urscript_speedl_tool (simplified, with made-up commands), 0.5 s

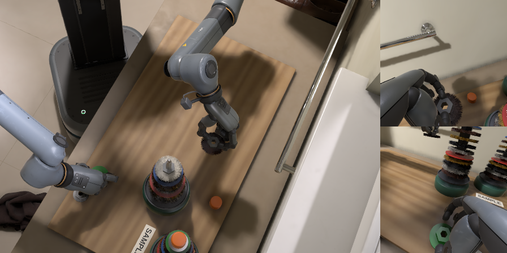R -164 1436 440, 11 91 39, 92 6 -39, 29, tips 18 15 108, 27 77 109, 6 44 75, -13 41 67. L 149 1295 487, -20 91 -35, -93 -6 37, 13, tips 17 -25 108, 25 -64 110, 6 -45 63, -14 -43 57. Base. Camera 1463, 6 92 38, 100 -7 0

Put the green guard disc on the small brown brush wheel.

right: speedl(in_tool([0.000, 0.000, 0.000, 0.00, 0.00, 0.00]), a=5)
right: rq_move(178)
right: set_thumb([0.000, 0.000, 0.000])
right: set_index([0.000, 0.000, 0.000])
right: set_middle([0.000, 0.000, 0.000])
right: set_ring([0.000, 0.000, 0.000])
left: speedl(in_tool([0.193, 0.000, -0.104, -0.20, -0.03, 0.45]), a=5)
left: rq_move(230)
left: set_thumb([0.000, 0.002, 0.002])
left: set_index([0.002, 0.000, 0.002])
left: set_middle([0.000, 0.002, 0.004])
left: set_ring([0.000, 0.000, 0.002])
set_base([0.000, 0.000, 0.000])
